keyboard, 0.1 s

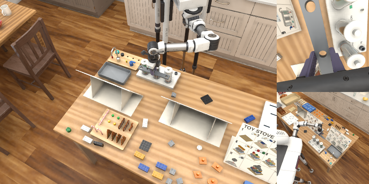R 11 1206 986, 0 100 0, 46 0 89, 32. Base. Camera 2249, -6 82 56, 100 8 0

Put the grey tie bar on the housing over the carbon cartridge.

> d4 r7 w20 x32
